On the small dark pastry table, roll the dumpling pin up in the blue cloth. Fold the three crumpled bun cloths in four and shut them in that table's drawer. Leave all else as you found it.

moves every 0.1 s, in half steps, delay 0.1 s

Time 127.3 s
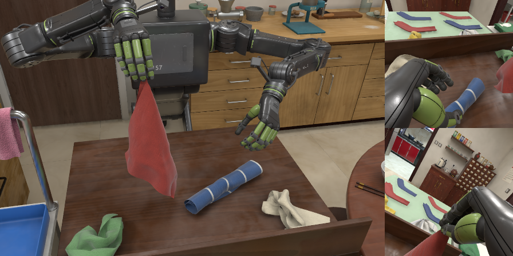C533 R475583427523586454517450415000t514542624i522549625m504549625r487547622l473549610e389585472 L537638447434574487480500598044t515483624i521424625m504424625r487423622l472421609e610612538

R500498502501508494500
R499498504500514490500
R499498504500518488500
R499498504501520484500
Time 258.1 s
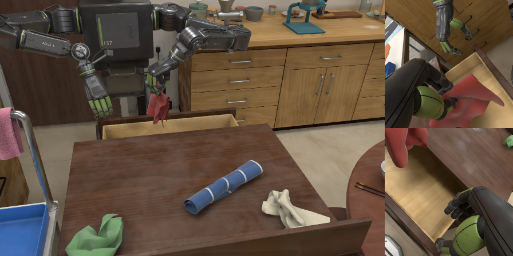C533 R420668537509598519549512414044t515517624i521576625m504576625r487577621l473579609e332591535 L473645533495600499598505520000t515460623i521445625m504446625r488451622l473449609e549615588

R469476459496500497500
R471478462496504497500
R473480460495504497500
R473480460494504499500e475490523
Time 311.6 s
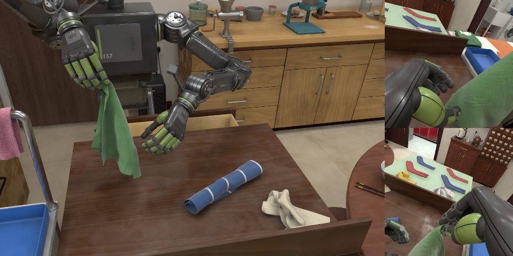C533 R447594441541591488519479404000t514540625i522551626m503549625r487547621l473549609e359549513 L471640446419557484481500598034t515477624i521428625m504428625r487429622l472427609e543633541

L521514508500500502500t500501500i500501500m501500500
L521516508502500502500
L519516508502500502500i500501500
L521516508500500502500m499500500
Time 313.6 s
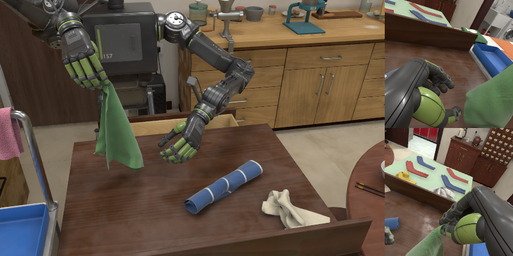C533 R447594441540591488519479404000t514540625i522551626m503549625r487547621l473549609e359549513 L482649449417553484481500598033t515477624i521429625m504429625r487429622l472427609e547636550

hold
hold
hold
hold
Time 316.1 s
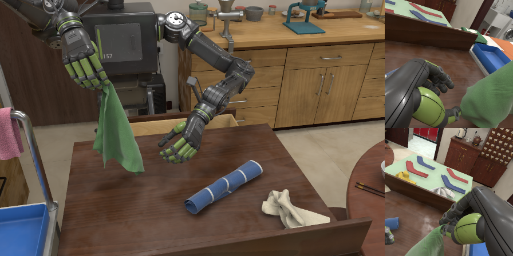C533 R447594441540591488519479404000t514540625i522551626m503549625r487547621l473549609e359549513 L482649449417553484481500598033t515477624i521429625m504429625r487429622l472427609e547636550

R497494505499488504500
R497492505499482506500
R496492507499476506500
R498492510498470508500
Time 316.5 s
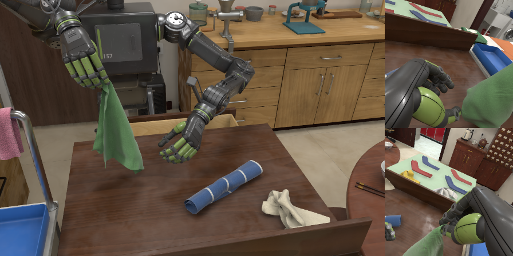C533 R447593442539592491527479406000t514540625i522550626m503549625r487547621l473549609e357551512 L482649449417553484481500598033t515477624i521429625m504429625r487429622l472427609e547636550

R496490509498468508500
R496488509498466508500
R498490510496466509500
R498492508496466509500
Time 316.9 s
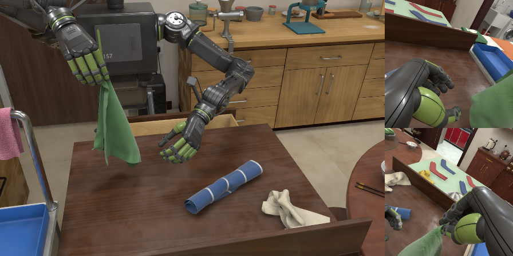C533 R447592443535594498549480415000t514541625i522550626m503549625r487547621l473549609e354558507 L482649449417553484481500598033t515477624i521429625m504429625r487429622l472427609e547636550

R498490508498466510500
R498492508498466510500e514518482
R500492510498466510500
R500492510498466510500
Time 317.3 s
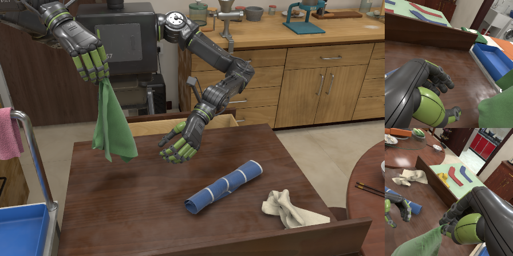C533 R446590445527596504570483430000t514541625i522550626m503549625r487547621l473549609e355563503 L482649449417553484481500598033t515477624i521429625m504429625r487429622l472427609e547636550

R498494508496466509500
R499496506496468509500
R499496506498468508500
R500494508496466507500
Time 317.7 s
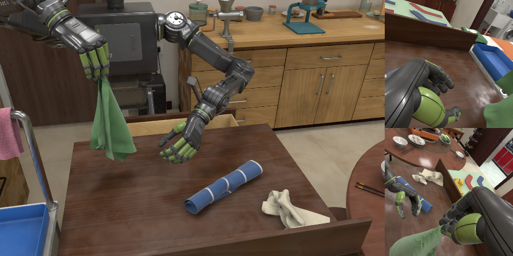C533 R446589446519598507585487450000t513541625i522550626m503549625r487547621l473549609e360567500 L482649449417553484481500598033t515477624i521429625m504429625r487429622l472427609e547636550

R498496508493466507500
R498496508489468504500
R499498506489468502500e519506496
R496496507489468502500
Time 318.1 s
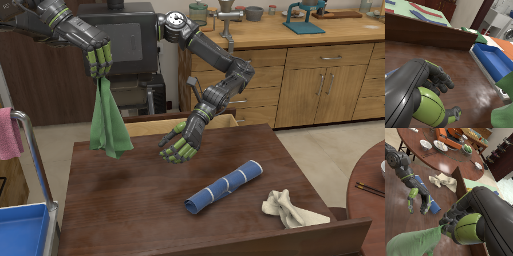C533 R446589447513599506596489473000t513541625i522550625m503549625r487547621l473549609e365569497 L482649449417553484481499598033t515477624i521429625m504429625r487429622l472427609e547636550

R496496507489468502500
R498498508489468502500
R498498508489468504500
R498496508489466504500
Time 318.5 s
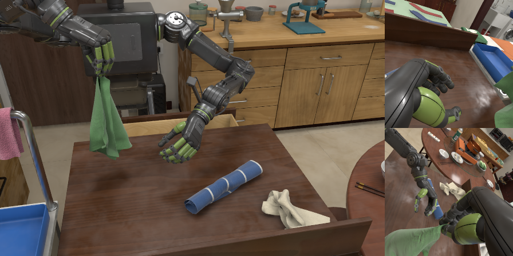C533 R446589448510599501599490497000t513542624i522550625m503550626r487547621l473549609e369570496 L482649449417553484481500598033t515477624i521429625m504429625r487429622l472427609e548636550

R499496506489466502500
R497498505489468502500
R497500505489468504500
R496498507487468504500
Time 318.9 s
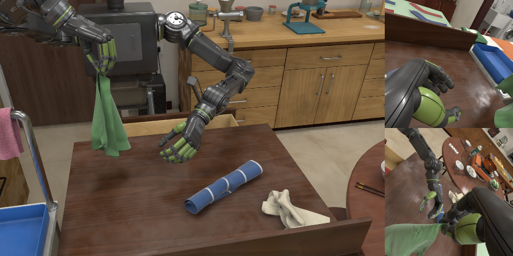C533 R446589449509599495597493522000t513542624i522550625m503550626r487547621l473549609e375571495 L482649449417553484481500598033t515477624i521429625m504429625r487429622l472427609e548636550

R496498507489468502500
R497496505491470502500
R499498504491474502500
R497498504491480502500
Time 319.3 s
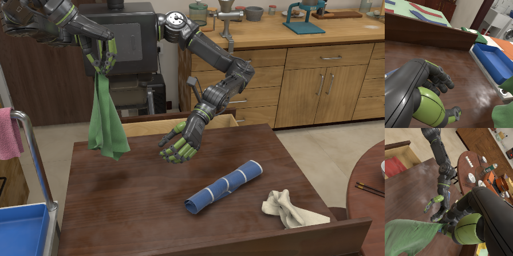C533 R445589449509599489589497545000t513542624i522550625m503550626r487547621l473549609e382571495 L482649449417553484481500598033t515477624i521429625m504429625r487429622l472427609e548636550

R497498504494486501500
R497498504498492500500
R497498504
hold
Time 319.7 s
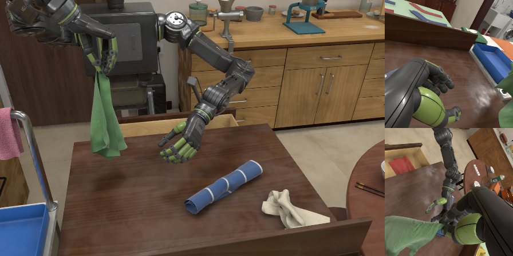C533 R446589449509599486584500555000t512542624i522550625m503550626r487547621l473549609e385571495 L482649449417553484481500598033t515477624i521429625m504429625r487429622l472427609e548636550

hold
hold
R495498503
hold
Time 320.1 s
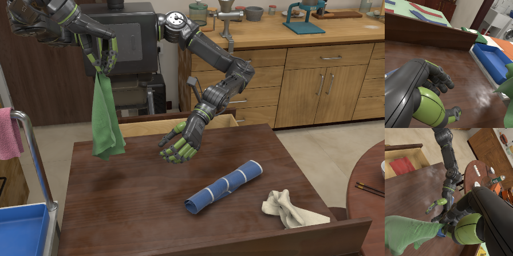C533 R446589449509599486584500555000t512542624i522550625m503550626r487547621l473549609e386571495 L482649449417553484481500598033t515477624i521429625m504429625r487429622l472427609e548636550

R495500503
R495500503
hold
hold
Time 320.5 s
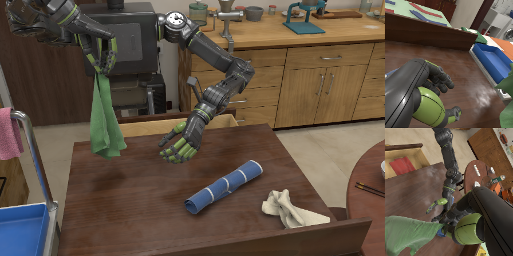C533 R445589449509599486584500555000t512542624i522550625m503550626r487547621l473549609e385571495 L482649449417553484481500598033t515477624i521429625m504429625r487429622l472427609e548636550

hold
hold
hold
hold
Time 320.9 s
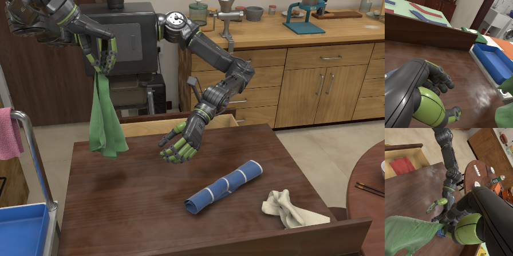C533 R445589449509599486584500555000t512542624i522550625m503550626r487547621l473549609e385571495 L482649449417553484481500598033t515477624i521429625m504429625r487429622l472427609e548636550

hold
hold
hold
hold
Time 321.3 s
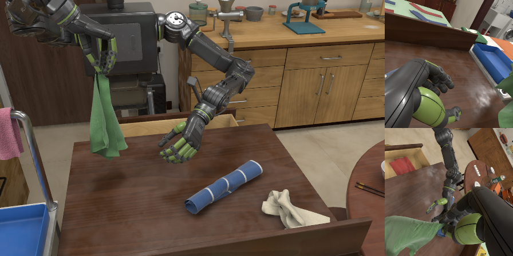C533 R445589449509599486584500555000t512542624i522550625m503550626r487547621l473549609e385571495 L482649449417553484481500598033t515477624i521429625m504429625r487429622l472427609e548636550

hold
hold
hold
hold
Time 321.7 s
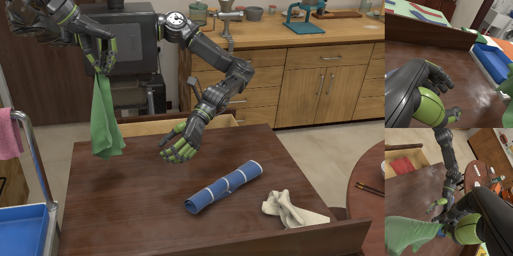C533 R445589449509599486584500555000t512542624i522550625m503550626r487547621l473549609e385571495 L482649449417553484481500598033t515477624i521429625m504429625r487429622l472427609e548636550

hold
hold
hold
hold
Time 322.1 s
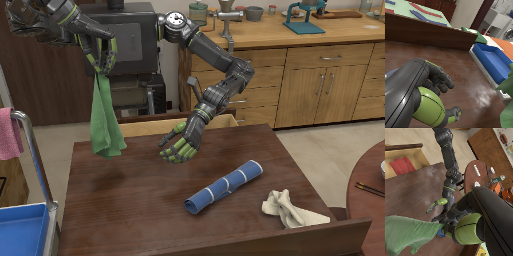C533 R445589449509599486584500555000t512542624i522550625m503550626r487547621l473549609e385571495 L482649449417553484481500598033t515477624i521429625m504429625r487429622l472427609e548636550

hold
hold
hold
hold
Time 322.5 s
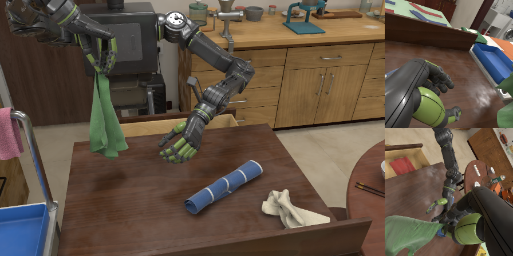C533 R445589449509599486584500555000t512542624i522550625m503550626r487547621l473549609e385571495 L482649449417553484481500598033t515477624i521429625m504429625r487429622l472427609e548636550

hold
hold
L494496499500504500500
L491494494500506502500
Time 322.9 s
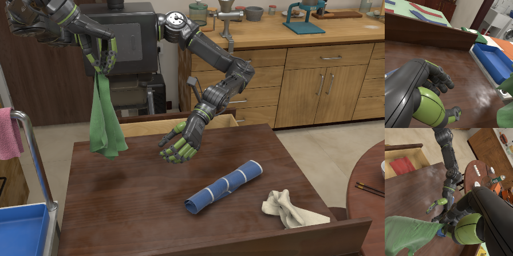C533 R445589449509599486584500555000t512542624i522550625m503550626r487547621l473549609e385571495 L482649449417553484481499598033t515477624i521429625m504429625r487429622l472427609e548636550

L486494489500510502500
L482494486500514500500
L479492484500518500500
L477490481500520502500
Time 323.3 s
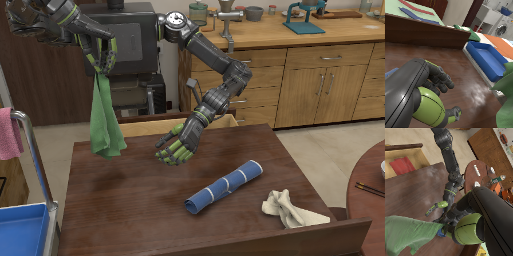C533 R445589449509599486584500555000t512542624i522550625m503550626r487547621l473549609e385571495 L479648446415552492490499599033t515477624i521429625m504429625r487429622l472427609e545637546

L476490479500520502500
L475492481500520502500
L475490481498520502500
L475492481500520500500
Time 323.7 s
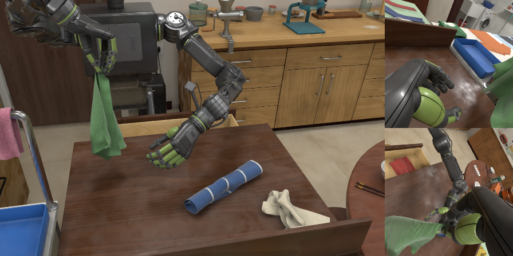C533 R445589449509599486584500555000t512542624i522550625m503550626r487547621l473549609e385571495 L474647442414551505506500600033t515477624i521429625m504429625r487429622l472427609e537637538

L477492481500518500500
L480492486500516502500
L484494489500512502500
L487494493500510500500
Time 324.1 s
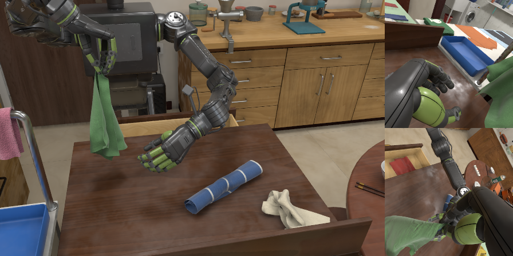C533 R445589449509599486584500555000t512542624i522550625m503550626r487547621l473549609e385571495 L470645439415550516519500598033t515477624i521429625m504429625r487429622l472427609e529635529

hold
hold
hold
L496498501500498500500t500498500r500502500l500502500
L489500502t500494499i500502500m500502500
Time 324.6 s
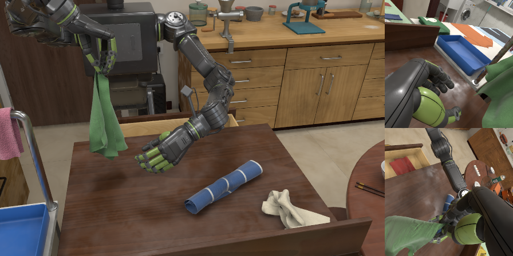C533 R445589449509599486584500555000t512542624i522550625m503550626r487547621l473549609e385571495 L469645438415550519522500598033t515477624i521429625m504429625r487429622l472427609e526634527

L483500503500496500500t500499500i500500501m500501500
L481498504500494500500t500495500i500503500m500502500
L478498506498492500500t500500501i500501500m500501500e509502506
L475498505498492500500t500501500
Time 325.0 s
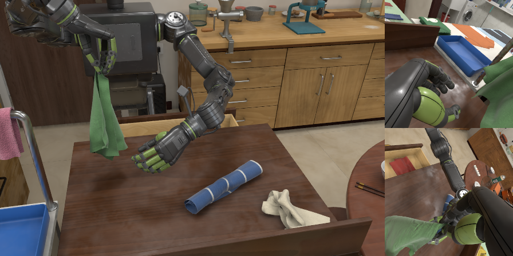C533 R445589449509599486584500555000t512542624i522550625m503550626r487547621l473549609e385571495 L466645438415550517519500598029t515474624i521430626m504430625r487431622l472428609e526635527

L475498505500492500500t500503500
L475498505500492500500
L475498505500490500500
L475498505500492500500
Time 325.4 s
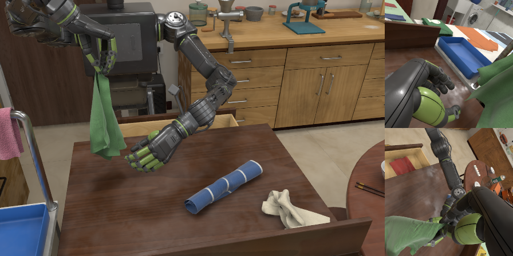C533 R445589449509599486584500555000t512542624i522550625m503550626r487547621l473549609e385571495 L461646439414550511513500599029t515475624i521431625m504431625r487431622l472428609e528636529

L475498505500494500500
L475496505
L475496505
L473498505
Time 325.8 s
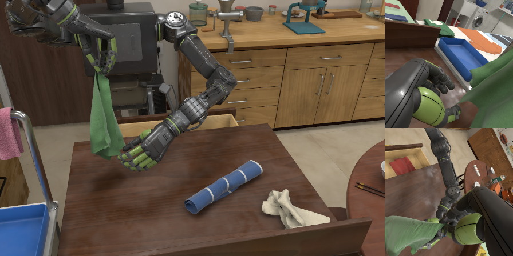C533 R445589449509599486584500555000t512542624i522550625m503550626r487547621l473549609e385571495 L456646439414550507508500600029t515475624i521431625m504431625r487431622l472428609e528636529

L475498503
L479498504
L485496503
L489498504
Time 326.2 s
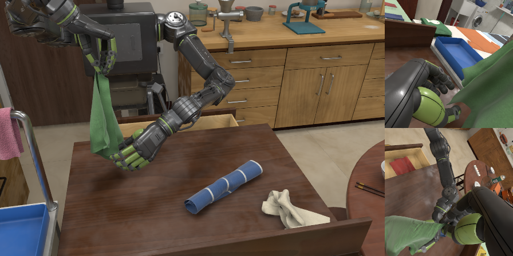C533 R445589449509599486584500555000t512542624i522550625m503550626r487547621l473549609e385571495 L451646439414550507508500600029t515475624i521431625m504431625r487431622l472428609e527636528

L493498503
hold
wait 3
Lt500496500i500505500m500505500r500505500l500505500
hold
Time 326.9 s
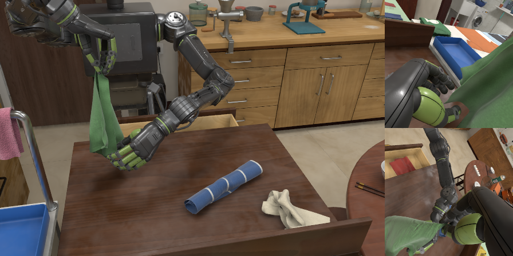C533 R445589449509599486584500555000t512542624i522550625m503550626r487547621l473549609e385571495 L449646440414550507508500600029t515475624i521431625m504431625r487431622l472428609e526636528

Lt500496500i500505500m500505500r500505500l500505500
Lt500496500i500505500m500505500r500505500l500505500
Li500505500m500505500r500505500l500505500
Lt500497500i500505500m500505500r500505500l500505500
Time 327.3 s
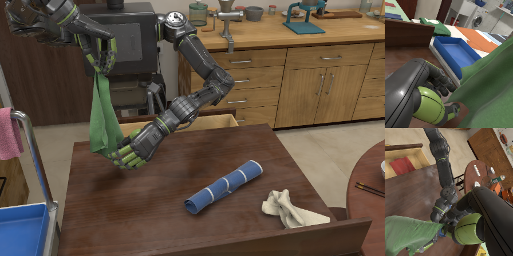C533 R445589449509599486584500555000t512542624i522550625m503550626r487547621l473549609e385571495 L449646440414550507508500600018t515471624i521437625m504437625r487437622l472435609e526636528

Lt500496500i500506500m500505500r500505500l500505500
Lt500496500i500505500m500505500r500505500l500505500
Lt500496500i500506500m500505500r500505500l501505500
Lt500496500i500505500m500505500r500505500l501505500
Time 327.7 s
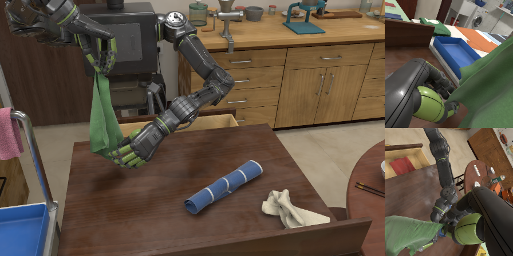C533 R445589449509599486584500555000t512542624i522550625m503550626r487547621l473549609e385571495 L449646440414550507508500600007t515466624i521444626m504444625r487444622l472441609e526636528

Lt500496500m500505500r500504500l500504500
Lt500496500i500506499m500505500r500506500l500505500
Lt500495500m500505500l500505500
Lt500494500
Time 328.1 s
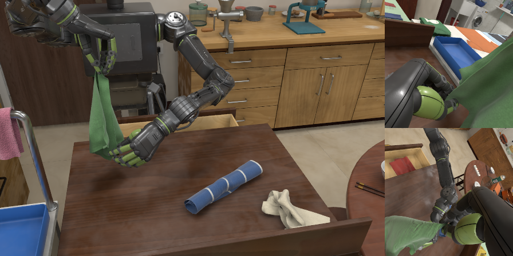C533 R445589449509599486584500555000t512542624i522550625m503550626r487547621l473549609e385571495 L449646440414550507508500600000t515463625i521448626m504450626r487449622l472447609e526636528

Lt500496499m500502499
Lt501490497i499506498m501504498
Lt501485495i499509497m501505498
hold
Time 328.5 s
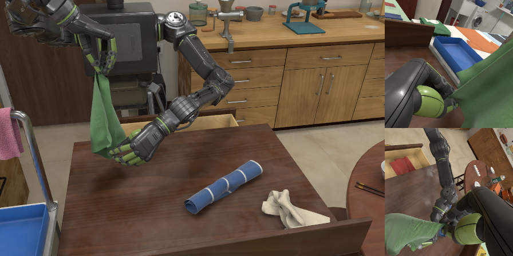C533 R445589449509599486584500555000t512542624i522550625m503550626r487547621l473549609e385571495 L449646440414550507508500600000t515463625i521450625m504452626r487453622l472451609e526636528

hold
hold
hold
hold
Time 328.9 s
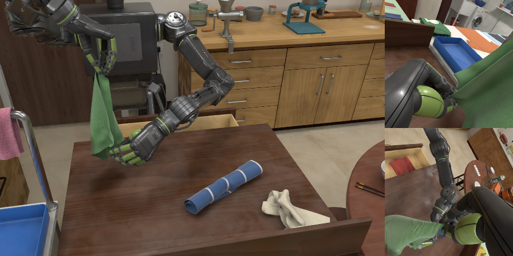C533 R445589449509599486584500555000t512542624i522550625m503550626r487547621l473549609e385571495 L449646440414550507508500600000t515463625i522451625m504452626r487453622l472451609e526636528

hold
hold
hold
hold
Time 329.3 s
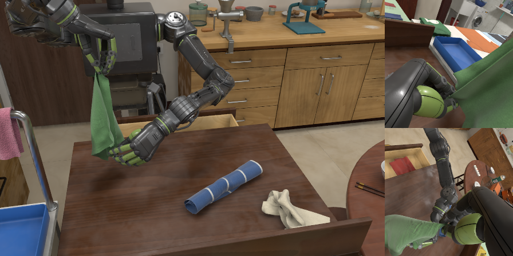C533 R445589449509599486584500555000t512542624i522550625m503550626r487547621l473549609e385571495 L449646440414550507508500600000t515463625i522451625m504452626r487453622l472451609e526636528

hold
hold
hold
hold
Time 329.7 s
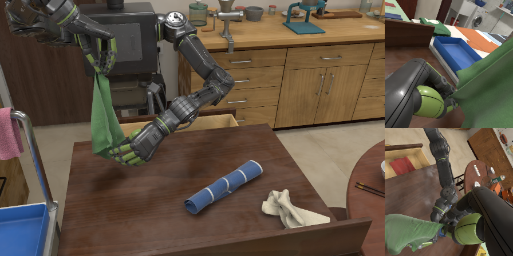C533 R445589449509599486584500555000t512542624i522550625m503550626r487547621l473549609e385571495 L449646440414550507508500600000t515463625i522451625m504452626r487453622l472451609e526636528

hold
hold
hold
hold
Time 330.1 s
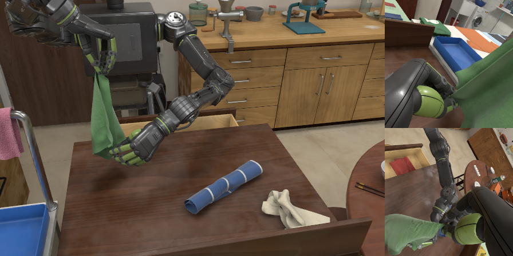C533 R445589449509599486584500555000t512542624i522550625m503550626r487547621l473549609e385571495 L449646440414550507508500600000t515463625i522451625m504452626r487453622l472451609e526636528

hold
hold
hold
hold
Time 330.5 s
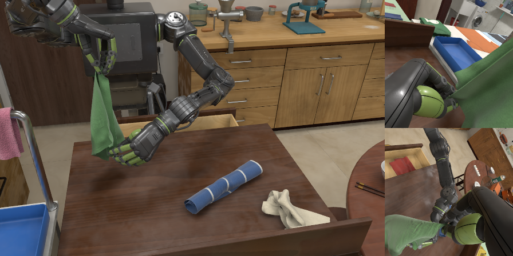C533 R445589449509599486584500555000t512542624i522550625m503550626r487547621l473549609e385571495 L449646440414550507508500600000t515463625i522451625m504452626r487453622l472451609e526636528

hold
hold
hold
R498498502 L507494504498498498500
R494500501498500498500 L519490506499498494500
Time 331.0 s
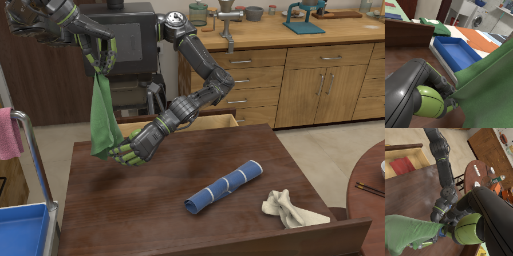C533 R445589449509599486584500555000t512542624i522550625m503550626r487547621l473549609e385571495 L449646440414550507508500600000t515463625i522451625m504452626r487453622l472451609e526636528

R492502498499500496500 L531486508498496491500
R489504496501502494500e486502497 L539482510498496489500
R489506494502502492500 L545480511498496487500
R487504493500502492500 L547478509496496487500
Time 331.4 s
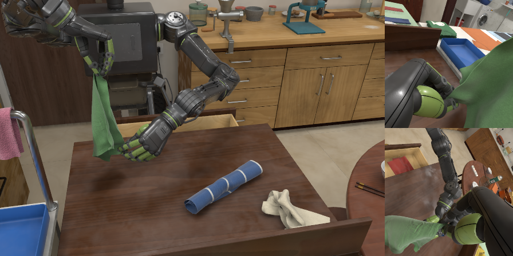C533 R444590448513598486584497554000t512542624i522550625m503550626r487547621l473549609e382572495 L457643441417556504506501600000t515463625i522451625m504452626r487453622l472451609e531634530

R489506492500500492500 L547478509496496487500
R487506491500500492500 L547474511497496485500
R489508494502502492500 L545474509497494485500e528468512
R489508494502502492500 L539474508499496485500
